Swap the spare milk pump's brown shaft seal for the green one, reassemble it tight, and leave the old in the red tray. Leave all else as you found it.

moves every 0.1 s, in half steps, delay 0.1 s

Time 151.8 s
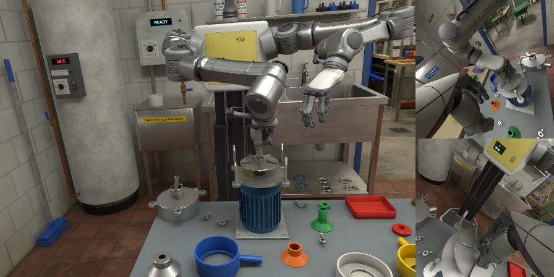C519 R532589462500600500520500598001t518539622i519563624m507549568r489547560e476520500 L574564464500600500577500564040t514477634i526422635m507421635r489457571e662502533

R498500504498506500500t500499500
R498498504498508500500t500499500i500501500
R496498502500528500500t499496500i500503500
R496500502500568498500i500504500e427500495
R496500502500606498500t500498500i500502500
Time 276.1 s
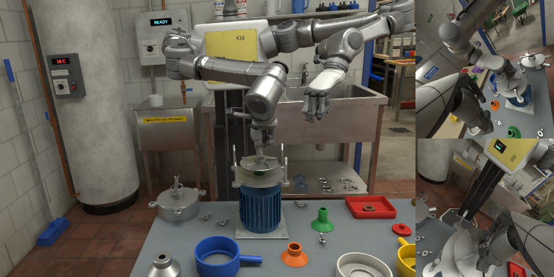C519 R533589462500600500520500598006t517535622i518567623m507547577r489544569e477519500 L574564463500600501577500564009t517467622i518431624m507453580r489457572e661497533

R498500502498504500500t501505500i501495500r500500501
R498500504500506500500t500499500i501495500
R496500504500508500500t500503499i500498499
R496500502500534500500t501507497i501495497m500500497r500500497
R496500500498578500500t501511496i501493496e409498497
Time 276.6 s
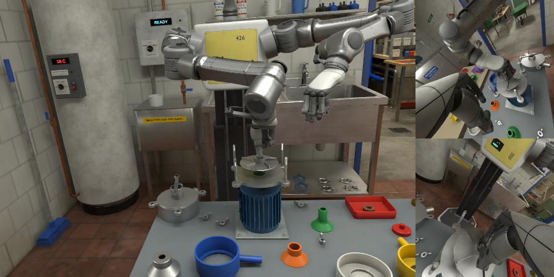C519 R533589462499600500526501597002t517537622i519563624m507547580r489543571e475519500 L574564463500600501577500564009t517467622i518431624m507453580r489457572e661497533

R494500501498612498500t501510496i501492496m500500496r500500497
R492498503500624496500t501510497m500500497r500500497e356482508
R494498503500620496500t501509497m500500497r500500497e377466514
R496498502500612496500t501509497m500500497r500500497
R498498504498600496500t501509497m500500497r500501497e441426512
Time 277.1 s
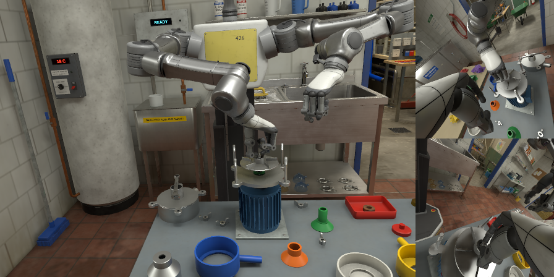C519 R532589462498600499594502535000t518539622i519563622m507547575r489543566e447514501 L573564463500600501577500564009t517467622i518431624m507453580r489457572e661497533

R499498506498582496500
R498498504500562496500t501509497m500500497r500501497e510408503
R498498504500552496500e512438503
R499498506500548498500t501509497m500500497r500501498e480502506
R499500510500552498500e445580509
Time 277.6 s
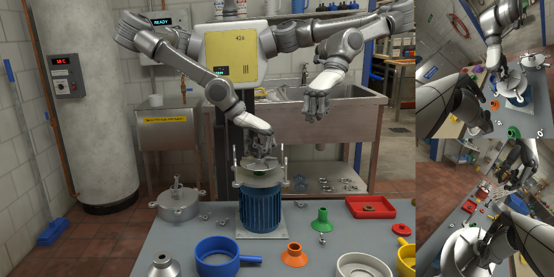C519 R532589462499600500596501473000t518538622i519563623m507547571r489545562e441494502 L574564463500600501577500564009t517467622i518431624m507453580r489457572e661497533

R499500508500574498500t501510496m500501498r500501499e443632514 Le498502496
R499498506498598498500
R498498504498616498500
R500498504498622500500t501509497m500501499r500501499e550578493
R500498504498624500500
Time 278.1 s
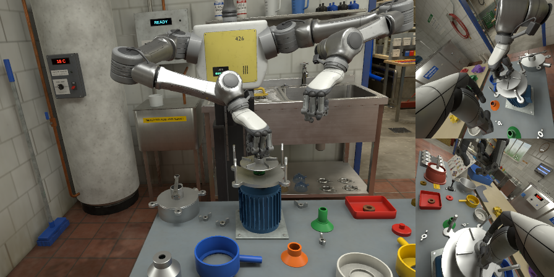C519 R531589462500600501550501413000t518539622i519563623m507548568r489546561e432519505 L573564463500600501577500564009t517467622i518431624m507453580r489457572e662497533

R500498504496622502500e597546485
R500500504498586502500
R500498504498540502500
hold
hold
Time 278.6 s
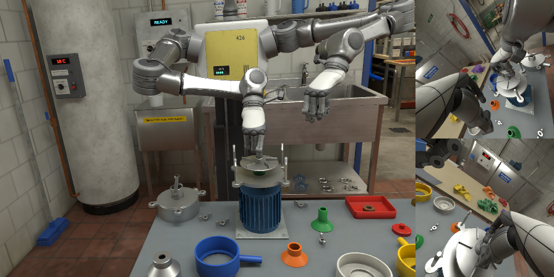C519 R532589462501600499481499402001t518539622i519563623m507549567r489547560e448529503 L574564463500600501577500564009t517467622i518431624m507453580r489457572e661497533

R498500502500498502500t500507497i501493497
R498500502t500503499i500497499
R498498502500496502500t500499500i500501500
hold
R498500502500492500500t500499500
